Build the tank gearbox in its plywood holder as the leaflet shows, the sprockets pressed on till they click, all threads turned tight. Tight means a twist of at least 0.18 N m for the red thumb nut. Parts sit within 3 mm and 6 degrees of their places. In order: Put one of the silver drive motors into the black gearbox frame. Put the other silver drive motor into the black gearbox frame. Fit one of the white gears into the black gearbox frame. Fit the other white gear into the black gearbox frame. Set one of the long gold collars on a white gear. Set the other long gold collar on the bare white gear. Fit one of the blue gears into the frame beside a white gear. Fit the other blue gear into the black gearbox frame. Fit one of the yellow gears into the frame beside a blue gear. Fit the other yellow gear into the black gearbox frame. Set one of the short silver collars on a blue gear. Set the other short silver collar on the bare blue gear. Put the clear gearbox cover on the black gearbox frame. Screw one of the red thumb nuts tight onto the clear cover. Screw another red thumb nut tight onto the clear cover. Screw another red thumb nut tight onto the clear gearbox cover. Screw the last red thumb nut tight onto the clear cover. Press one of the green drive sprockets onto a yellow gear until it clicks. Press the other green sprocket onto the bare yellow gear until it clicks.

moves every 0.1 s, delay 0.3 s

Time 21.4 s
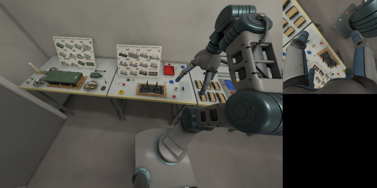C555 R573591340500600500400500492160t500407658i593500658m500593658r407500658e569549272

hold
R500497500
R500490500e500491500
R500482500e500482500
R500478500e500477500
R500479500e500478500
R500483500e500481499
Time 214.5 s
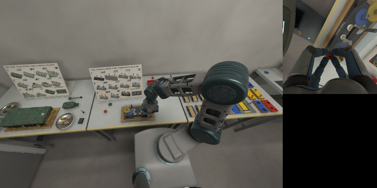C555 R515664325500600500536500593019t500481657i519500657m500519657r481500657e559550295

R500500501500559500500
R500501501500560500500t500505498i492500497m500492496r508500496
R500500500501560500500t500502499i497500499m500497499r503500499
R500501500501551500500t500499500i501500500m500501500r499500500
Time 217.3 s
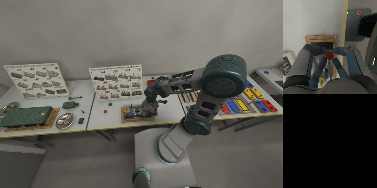C555 R515664324500600500452500412033t500474657i525500657m500526657r475500657e559548298

R500500501501438500500t500503501e500501498
R500500499500446500500t500503501i498500501m500498501r502500501
R501500499500488500500t500504501i497500501m500496501r504500501
R500500501500533500500t500505500i496500500m500496500r504500500
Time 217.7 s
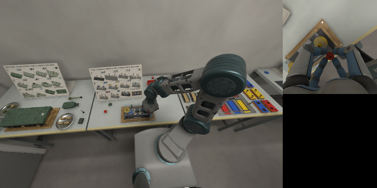C555 R515664324500600500539500408027t500477657i522500657m500523657r478500657e559548298

R500500500500557500500t500505500i495500500m500495500r502500500
R500500500500562500500t500502499i498500499m500498499r503500499
R500500500500562500500t500504498i494500497m500493497r508500497
R500500500500562500500t500507496i489500494m500488494r513500494
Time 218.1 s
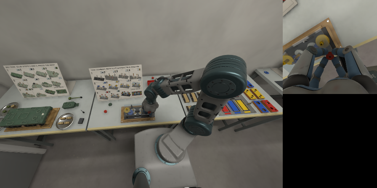C555 R515664325500600500528500404022t500480658i520500658m500521658r480500658e559548298

R500500500500563500500t500508495i487500493m500486493r514500493e500503495
R500500500500563500500t500508496i488500494m500487494
R500499500500562500500
R499499500500562500500
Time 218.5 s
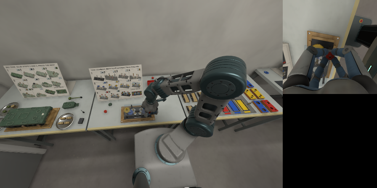C555 R515664324500600500433500426019t500481657i519500657m500520658r481500658e559548297

R499499500500562500500
R500499500500562501500
R500499501500563501500
R500499500500563500500
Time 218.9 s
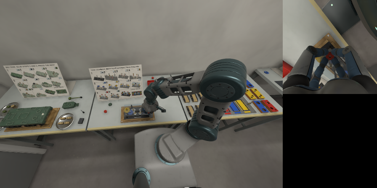C555 R515664324501600500400501506019t500481657i519500657m500519657r481500658e558549296

R500499500500562500500
R500500500500562500500
R500499500500562500500e501499502
R500499500500562500500
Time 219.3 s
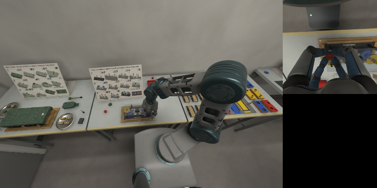C555 R515664324500600500434500575019t500481657i519500657m500519657r481500658e559550295

R500499501500562501500
R500499500500563501500
R500500500500562500500
R500500500500562500500e500498502
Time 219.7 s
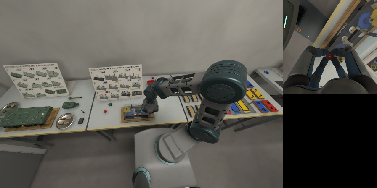C555 R515664324500600500528500596019t500481657i519500657m500519657r481500658e559550294

R500499500501562500500
R500499501500563500500t500506498i491500496m500491496r510500496
R500499500500563500500t500502500i497500499m500497499r503500499
R500499500500558500500t500499500i501500500m500501500r499500500
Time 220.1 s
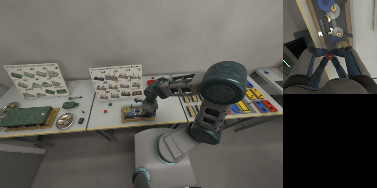C555 R515664324500600500588500548019t500481657i519500657m500519657r481500658e558550295

R500499500500537500500t500497500i503500500m500503500r497500500
Rt500495499i505500499m500505499r495500499
R500500500500502500500t500494499i506500499m500505499r494500499
Rt500496500i504500500r496500500
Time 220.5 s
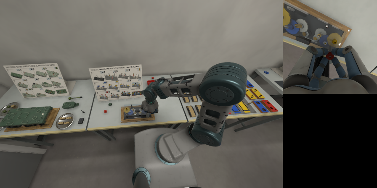C555 R515664325500600500593500463023t500479658i521500658m500521658r479500658e558551294

Rm500502500r498500500
R500500500500487500500
R500500500500463500500
R500500500500445500500
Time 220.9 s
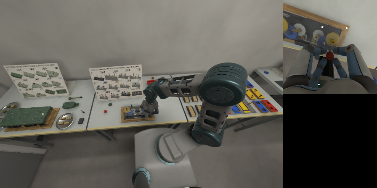C555 R515664325500600500592500462033t500474657i526500657m500526657r474500658e558551294

R500500500500439500500
R500500500500439500500
R500500500500439500500
R500500500500438500500
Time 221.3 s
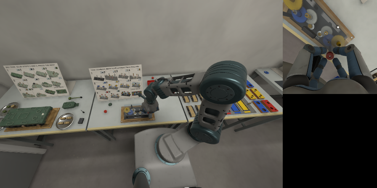C555 R515664325500600500596500527033t500474657i526500657m500526657r474500657e559550295

R500500500500438500500
R500500500500438500500e501500500
R500500500500439500500
R501499499500439500500
